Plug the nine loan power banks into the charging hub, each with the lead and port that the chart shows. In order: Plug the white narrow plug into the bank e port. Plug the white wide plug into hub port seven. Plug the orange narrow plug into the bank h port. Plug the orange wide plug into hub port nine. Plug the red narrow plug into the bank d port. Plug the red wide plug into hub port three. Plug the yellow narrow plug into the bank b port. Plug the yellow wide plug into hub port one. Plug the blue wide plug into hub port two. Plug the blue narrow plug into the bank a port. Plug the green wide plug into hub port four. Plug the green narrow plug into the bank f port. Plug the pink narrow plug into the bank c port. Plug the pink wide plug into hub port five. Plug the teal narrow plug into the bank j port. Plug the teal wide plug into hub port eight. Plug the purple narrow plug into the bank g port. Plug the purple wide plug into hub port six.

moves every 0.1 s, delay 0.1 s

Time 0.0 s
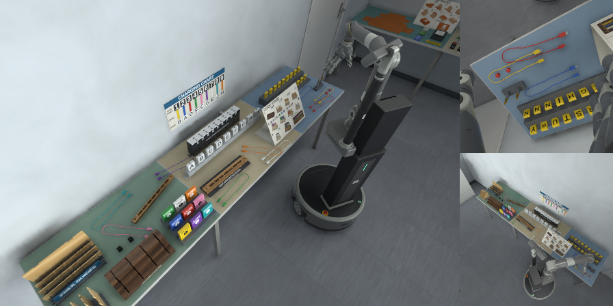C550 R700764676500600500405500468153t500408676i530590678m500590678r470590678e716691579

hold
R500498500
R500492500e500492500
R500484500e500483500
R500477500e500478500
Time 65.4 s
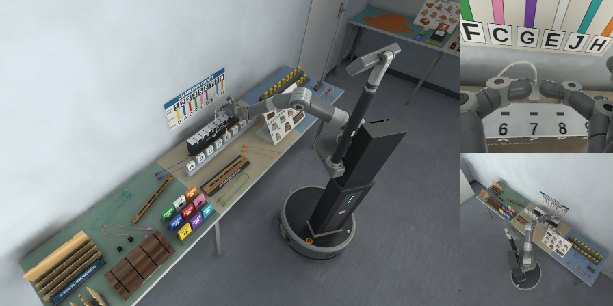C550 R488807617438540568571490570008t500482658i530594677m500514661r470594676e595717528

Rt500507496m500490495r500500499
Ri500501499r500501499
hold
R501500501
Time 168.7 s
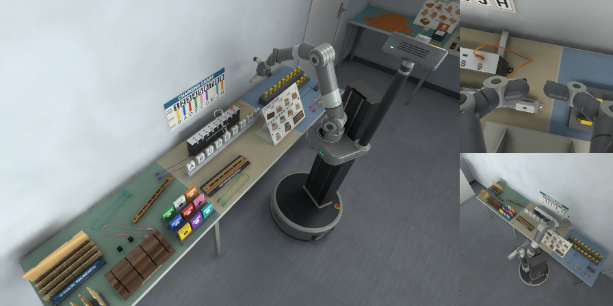C550 R547778662453583529556502583016t500479658i530625657m500519660r470625657e620676562

B500501455
R500500500 B500501447
B500501441
B500501435
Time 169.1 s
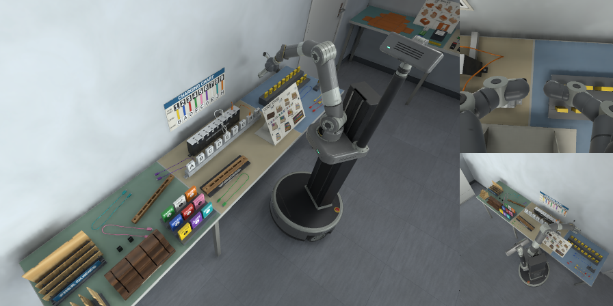C550 R566778678458583536567502574016t500479658i530625657m500519660r470625657e624676569

B500501430
R501499500 B501501425
B501501422
B500501420
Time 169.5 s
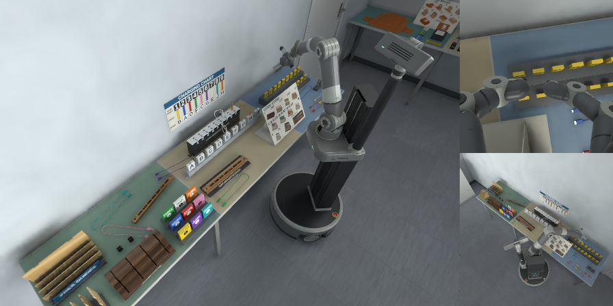C550 R599778697466583544582502558016t500479658i530625657m500519660r470625657e631676578

R501500500 B500501419
R501500500 B501501419
B501501420
B501501422
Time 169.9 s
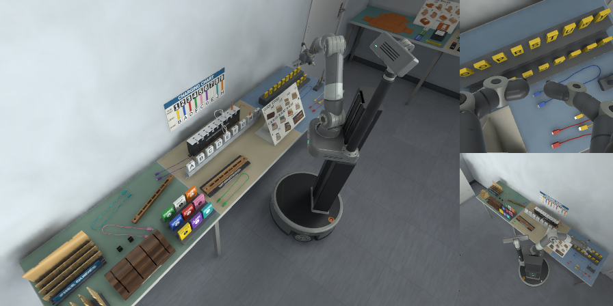C550 R640778710478583551593503536016t500479658i530625657m500519660r470625657e642676586

B501501425
B501501428
B500501434
B501501440
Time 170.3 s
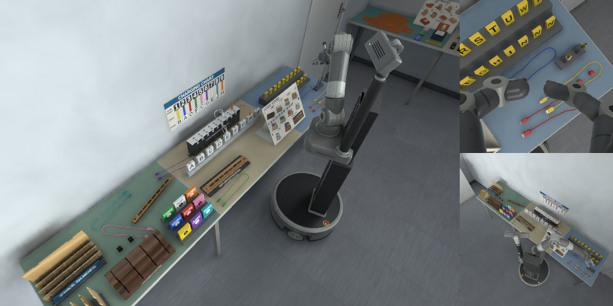C550 R679778712490583555599503514016t500479658i530625657m500519660r470625657e653676591

B501501447
R498500500 B501501453
B501501461
B501501469
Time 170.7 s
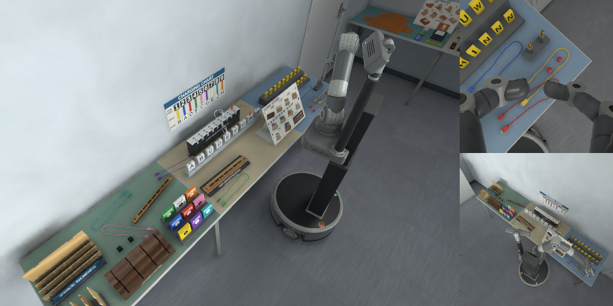C550 R706778708499583556600503498016t500479658i530625657m500519660r470625657e662676592

R499500500 B500501478
R499500500 B500501487
R499500500
hold
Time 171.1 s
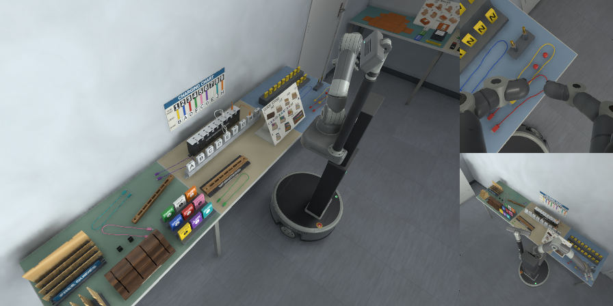C550 R716778705502583556600503492016t500479658i530625657m500519660r470625657e666676593

hold
R500500500
hold
hold
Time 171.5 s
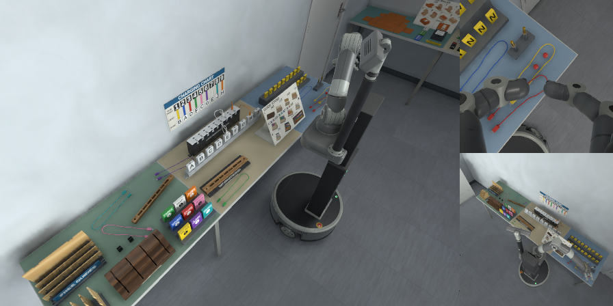C550 R715778705502583556600503492016t500479658i530625657m500519660r470625657e665676593

hold
hold
R493510496499500500500t500494500m500506500 B500500500
R485521491497502501500t500493500
R478532487492505503500
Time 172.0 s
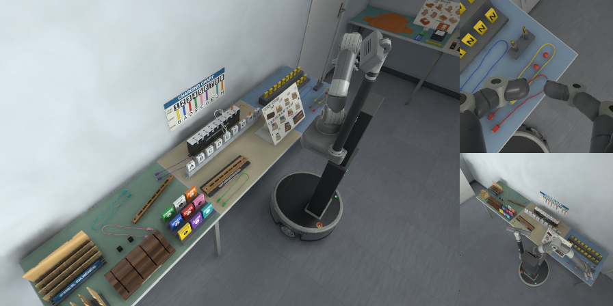C550 R714779705502583555600502492018t500479658i530625657m500520660r470625657e665676593

R473538485487509504500m500503500
R470543484482512505500
R469544484478513506500
R470544484476514507500
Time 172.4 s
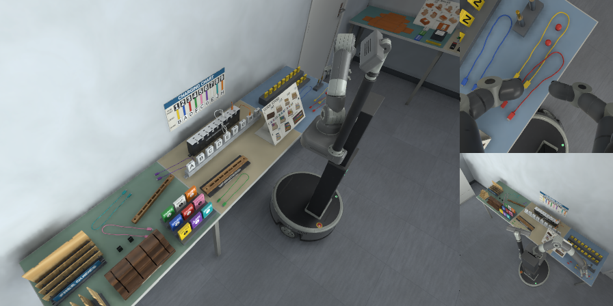C550 R703796698502592539598506479029t500473658i530625657m500525660r470625657e658679599

R471544485475515508500
R472544485474515508500
R472544484474515508500
R471545484475515508500
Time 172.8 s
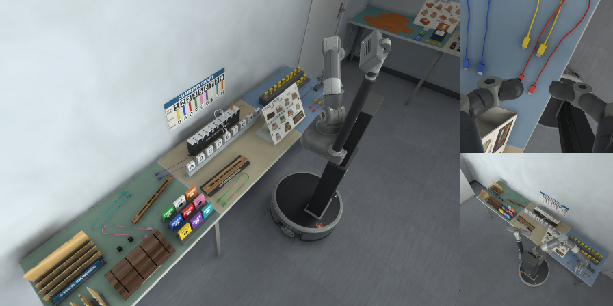C550 R690815690496600504590505456030t500473658i530625657m500525660r470625657e649693617

R471547484476514507500
R474548485479513507500
R478547488483511506500
R487540492488507504500
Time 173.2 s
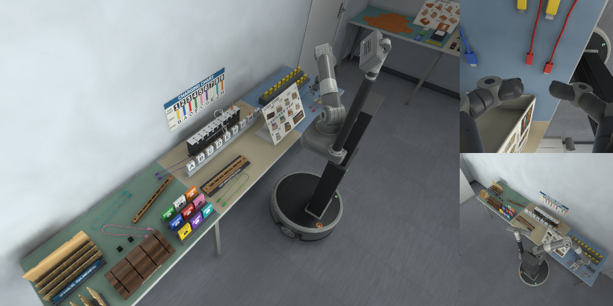C550 R677835683483594471578495437030t500473658i530625657m500525660r470625657e647714633

R494531496494504503500
R497517498498502502500
hold
hold
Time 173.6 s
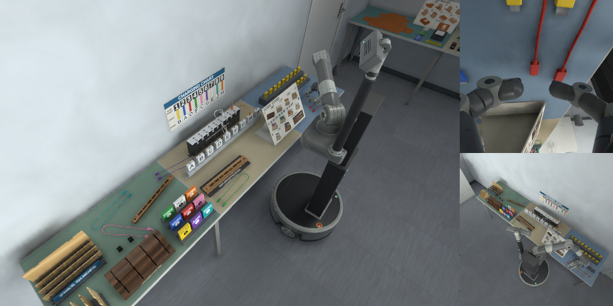C550 R673849680476589461573490432030t500473658i530625657m500525660r470625657e650727639

R500500500
hold
R501503500t500503500m500499500
R502508500501500499500t500506498i500497502m500494497r500498502
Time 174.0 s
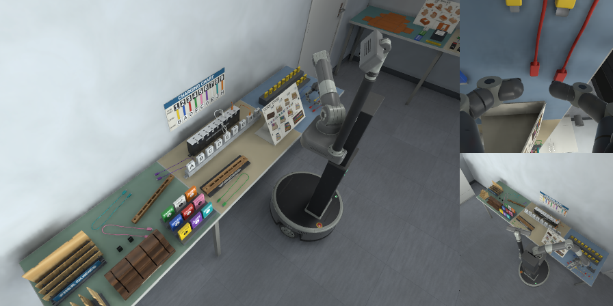C550 R673849680476589462573491432030t500473658i530625657m500525660r470625657e650727639

R502513501t500503499i500499500m500498499r500499500
R500514500502500499500t500505498i500496503m500493497r500498502
R500513500t500507497i500494505m500490496r500495504
R500510500501500499500t500508497i500493506m500488495r500493506
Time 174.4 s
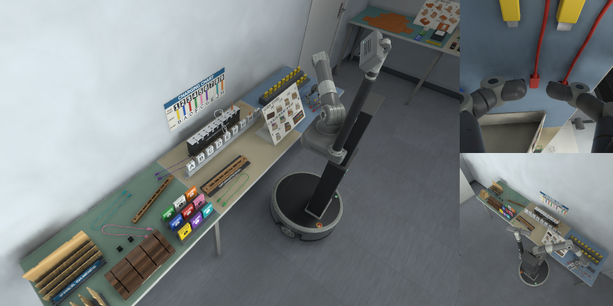C550 R674854681477590463573491432020t500477657i530622659m500520658r470621661e650729640

R500508500t500498501i500504497m500501502r500504496
R500505500t500495503m500507505
R500503500
R500501500
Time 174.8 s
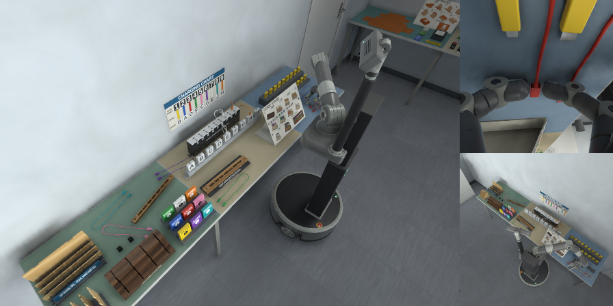C550 R674857681478590464573491432016t500479656i530623658m500518659r470623659e649732641

Rt500496502
Rm500501500
Rt500495503
R499501499t500503502m500495500
R498500498t500504502
R497501498t500504501
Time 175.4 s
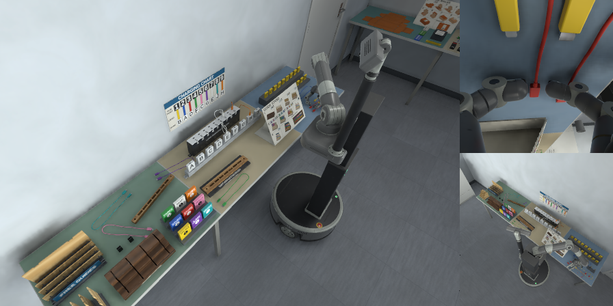C550 R674857681478591464573491432019t500478657i530624657m500521660r470625657e649731641

Rt500504501m500495500
Rm500495500
Rt500503501m500495500
Rt500503500m500495500
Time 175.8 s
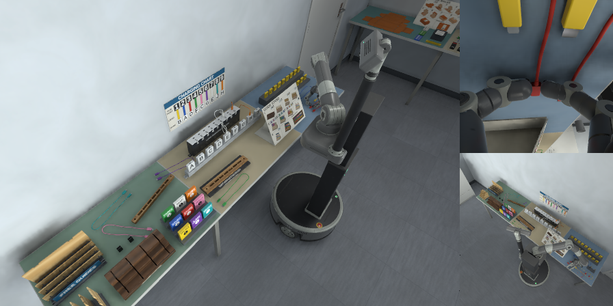C550 R673857680478591464573491432008t500483658i530624657m500514660r470625657e649731641

Rt500500499m500497498
Rt500501498i500496503m500495496r500496504
R502495499t500503498i500494505m500494496r500494505
R504481501502502500500i500493505m500494498r500493506
R510465506507503499500i500493505
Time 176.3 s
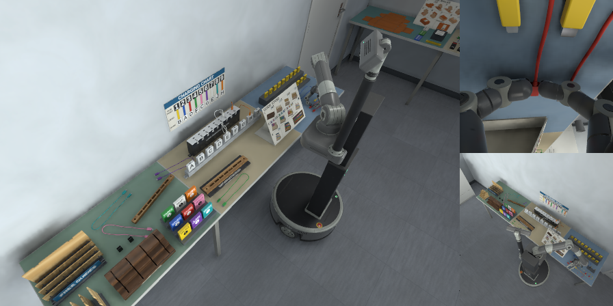C550 R673856680478591464573491432006t500483658i530621660m500512659r470622659e649730640

R518454512512502496500t500505498i500492506m500494498r500492506
R525451516517501493500i500492505m500493497r500492506
R528451519521499491500i500492505m500493496r500492506e497449469
R530450519524499489500i500492505r500492505
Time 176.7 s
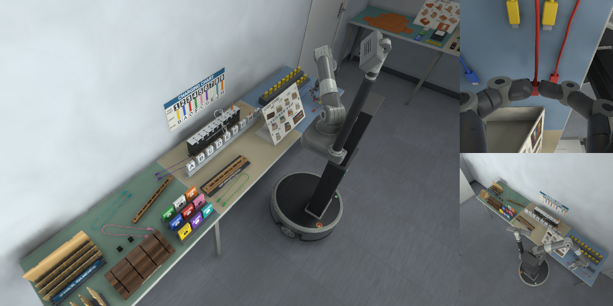C550 R681839685482597481570499429006t500483658i530612666m500512661r470613666e648714633

R531450518525500489500t500505497i500493504m500492495r500492505
R530450517525501488500t500506497i500493504m500490495
R530450516526502487500t500507496i500493504m500489494r500493504
R526449514526503487500t500508495i500494503m500488493
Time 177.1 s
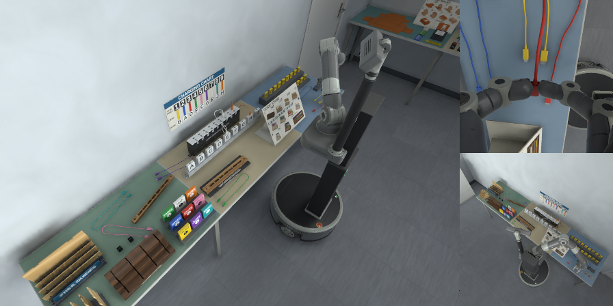C550 R695817694498598518572514432006t500483658i530603671m500512660r470605672e648693616

R522446510525504487500t500509495i500495503m500487493
R515443505525504488500
R508442501524504489500t500510495i500499501m500486492
R502443497521504489500t500510494m500485491r500499500
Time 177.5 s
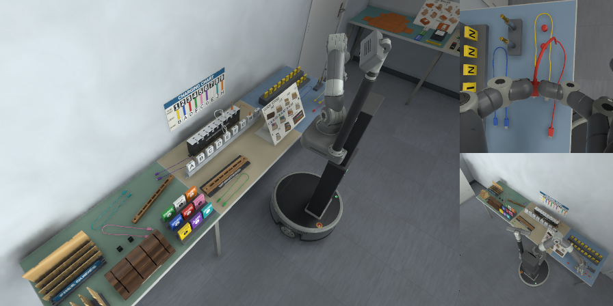C550 R705793700517583553572526436005t500484658i530597675m500512661r470600674e650677595

R497449494516504488500i500499500m500484491
R493459495512503488500i500498501r500498501
R491469497508502490500r500497501
R494476497505502491500
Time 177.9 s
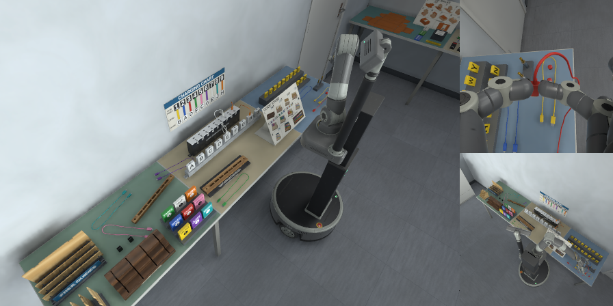C550 R704770698533563570574529439005t500484658i530596675m500512661r470599675e654669574

R493474496505502490500
R490462493506503488500i500499500r500498501
R487451491507504486500
R483446490506505486500
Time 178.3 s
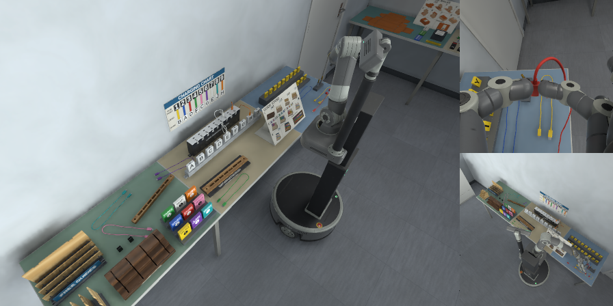C550 R702756696544551574576523439005t500484658i530595676m500512661r470596676e655666564

R479444492505505487500
R475444494504505489500
R471444496504504492500
R467446499504503494500
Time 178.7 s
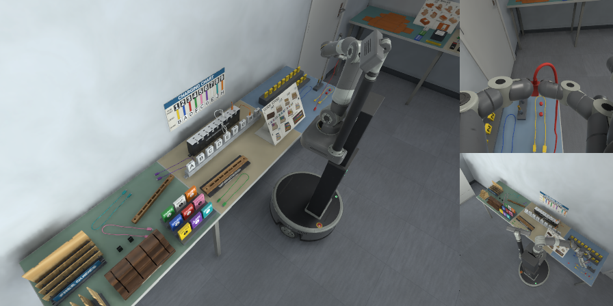C550 R693732691557536574575513435005t500484658i530594676m500512661r470594677e662666551

R463448501503502496500
R459451503502501497500
R456453504502501498500
R454455505
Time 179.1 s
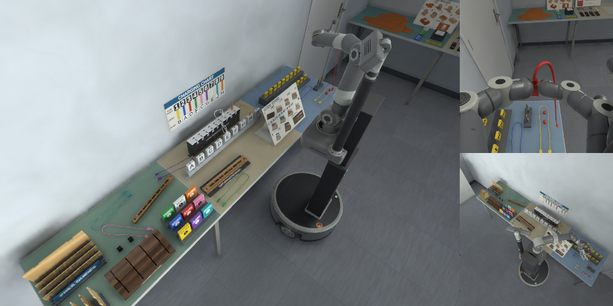C550 R678710691562530573574511433005t500484658i530594676m500512661r470594677e664666549

R453457505502500499500
R452458502502499500500
R451460498502498500500
R450464491501497500500t500507495m500488493
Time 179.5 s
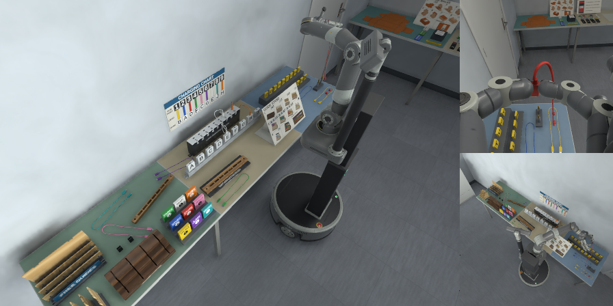C550 R658691692562528574574511434005t500484658i530594676m500512661r470594677e658665552

R450468485501496500500t500508495m500487492
R450473478502495499500t500509494m500485491
R451478472501495499500t500510494m500484490
R452484467501495499500
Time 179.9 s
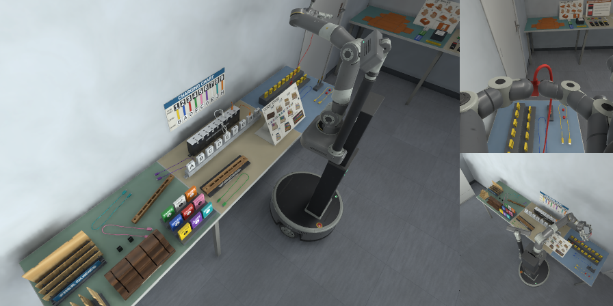C550 R635677686557527578578512438005t500484658i530594676m500512661r470594677e655665553

R452489463501495499500
R454492460502495498500
R455494459502494498500
R455495459502494499500
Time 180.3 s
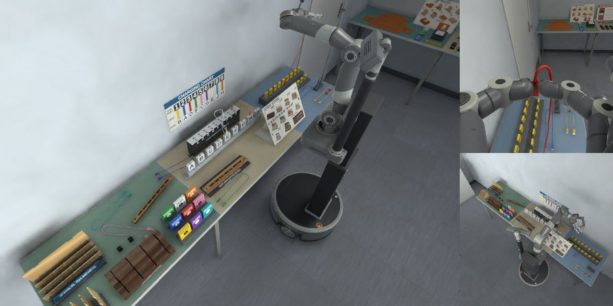C550 R614671670551524582583512445005t500484658i530594676m500512661r470594677e655665551

R455495458503494499500
R455496458503493499500
R456497457503491500500
R459498455503489500500
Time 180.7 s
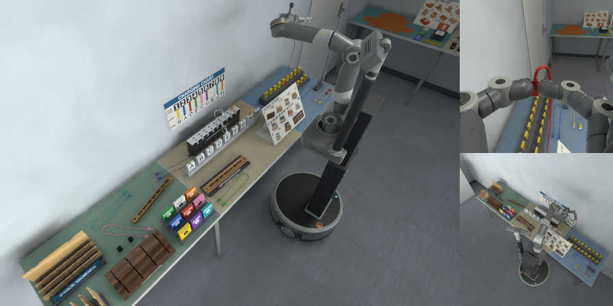C550 R594669651543520588588512455005t500484658i530594676m500512661r470594677e654665550

R462500453502488500500
R464502451501486500500
R468503453501486500500
R482502471500491501500
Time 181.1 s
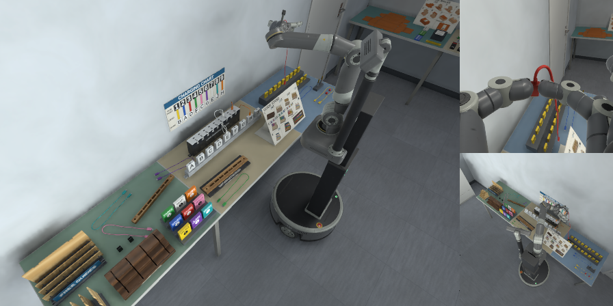C550 R576668631525517595595513473005t500484658i530594676m500512661r470594677e656665548

R494501491
hold
Rt500507495m500488493
Rt500505497i500499501m500492495r500499500
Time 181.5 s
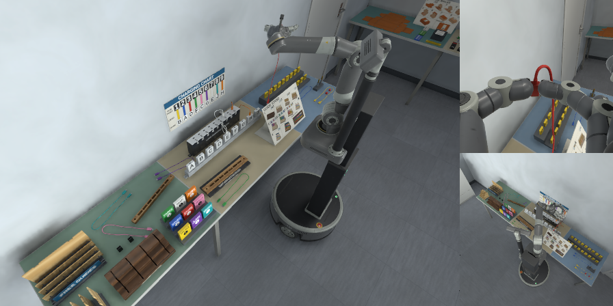C550 R571669623517517597597514480005t500484658i530594676m500512661r470594677e657665547

hold
hold
R488503478500493499500r500501500
R477507454501486499500
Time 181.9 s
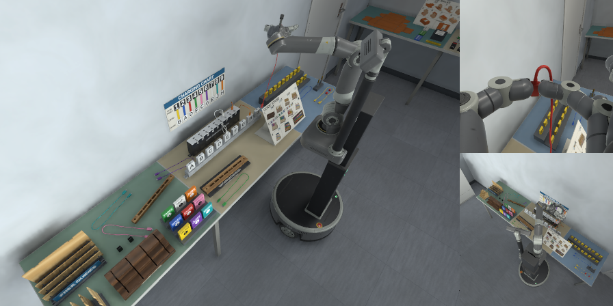C550 R571669623517517597597514480005t500484658i530594677m500512661r470593677e657665547

R475509442501484500500i500501499
R476510443500484500500t500506496m500490494
R476511446499484500500t500507496m500489494e507501501
R476512445498483501500t500508495m500487492
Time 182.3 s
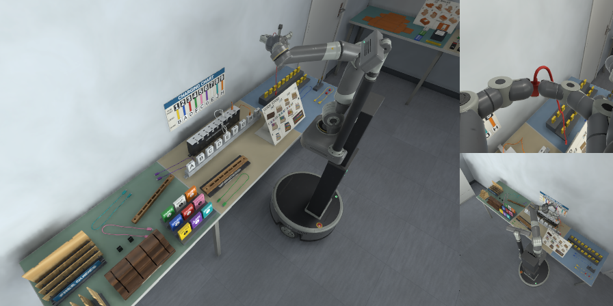C550 R560673601495516599599513502005t500484658i530594676m500512661r470594677e661666545

R477513445497483501500t500509495m500486492
R479515446497484500500t500510494m500484491
R481521448497485498500m500484490
R483528450498485497500
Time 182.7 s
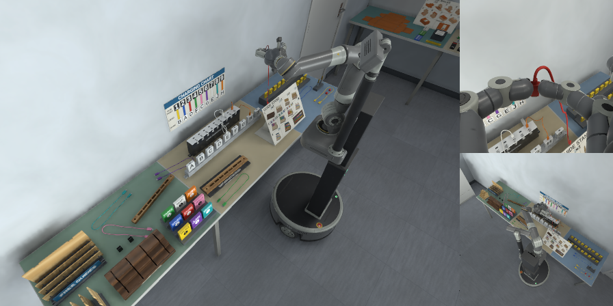C550 R549679577471519594595515526005t500484658i530595676m500512661r470594677e662666545

R487537455498486496500
R491544460498488494500
R496550468497489493500
R500554474496490494500
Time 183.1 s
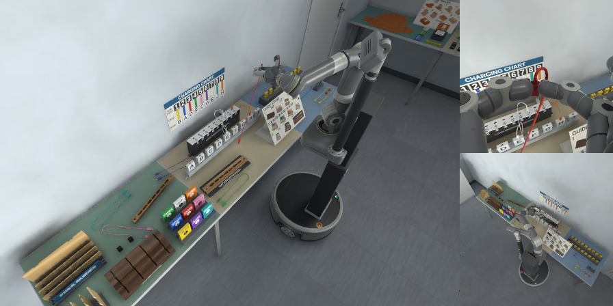C550 R543694556454524586589510545005t500484658i530595676m500512661r470594677e660666544

R505556479494491494500
R507558483493492494500
R506559485493493494500
R505559486493494493500
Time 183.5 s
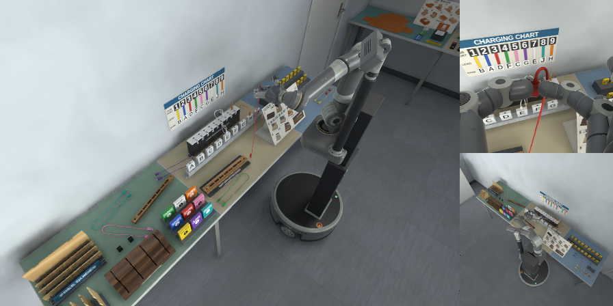C550 R544719546446534577583506556005t500484658i530595676m500512661r470594677e661666544

R503559488493496493500
R500560491493498492500
R496560494494499492500
R492560497495499493500
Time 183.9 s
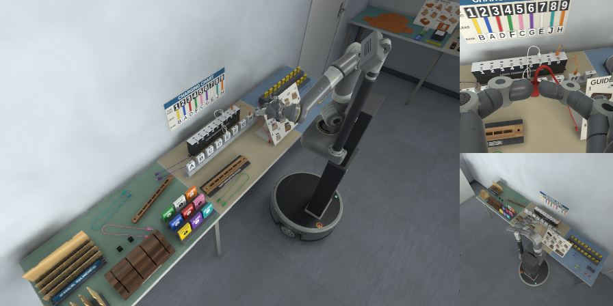C550 R545746541445546570580503560005t500484658i530595676m500512661r470594677e653666543

R487560503496499494500
R482557509498499496500
R475552517500499498500e449514495
R469546523502500499500
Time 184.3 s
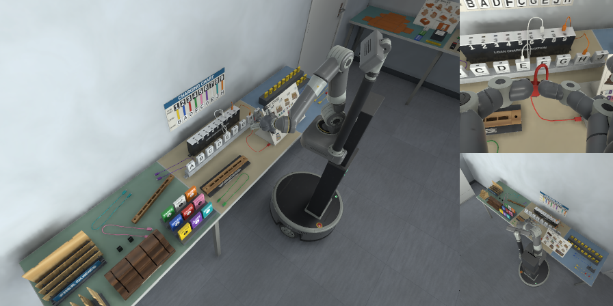C550 R540772542449554567579500561005t500484658i530595676m500512661r470594677e632669542

R463537529504500501500
R458529534505499504500
R456520537506497506500
R456515538507496507500
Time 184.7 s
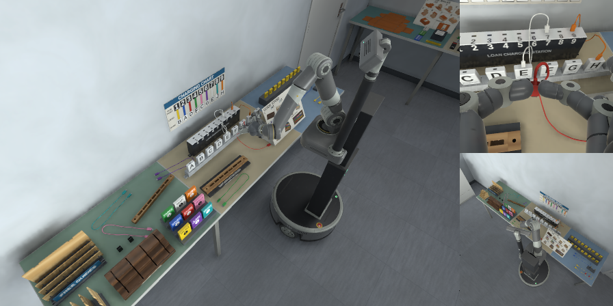C550 R524790554449549570580497560005t500484658i530595676m500512661r470594677e609678541

R456518537502500506500
R456523533496504503500e467525516
R453526524494504499500e469526519
R452526511494500496500
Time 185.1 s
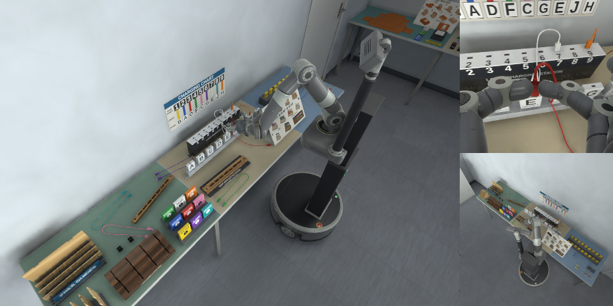C550 R505799569447544572581500559005t500484658i530595676m500512661r470594677e594689546

R456526490500496499500
R464526474507493503500
R475526473508494503500
R484523482505497503500
